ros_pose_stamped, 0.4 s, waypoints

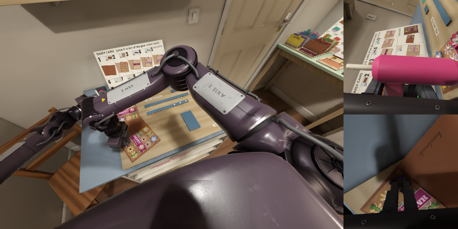R 418 110 32, 0 0 -100, 90 -44 0, 9. L 659 136 143, 51 -85 -11, -21 0 -98, 48. Base. Head -23 55. Camera 123 -25 600, 53 -22 -82, -38 -92 0
right_pose: {position: {x: 0.4180, y: 0.1102, z: 0.0315}, orientation: {x: -0.848, y: -0.530, z: 0.000, w: 0.001}}
right_gripper: {position: 0.0087}
left_pose: {position: {x: 0.6594, y: 0.1364, z: 0.1434}, orientation: {x: -0.262, y: 0.697, z: -0.657, w: 0.118}}
left_gripper: {position: 0.0476}
base: {forward: 0.0000, left: 0.0000, turn_left: 0.000}
head: {pan: -0.395, tilt: 0.959}

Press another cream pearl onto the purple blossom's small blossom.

right_pose: {position: {x: 0.4178, y: 0.1104, z: 0.0315}, orientation: {x: -0.849, y: -0.529, z: -0.001, w: 0.002}}
right_gripper: {position: 0.0240}
left_pose: {position: {x: 0.6595, y: 0.1361, z: 0.1441}, orientation: {x: -0.261, y: 0.697, z: -0.657, w: 0.119}}
left_gripper: {position: 0.0475}
base: {forward: 0.0000, left: -0.0001, turn_left: 0.000}
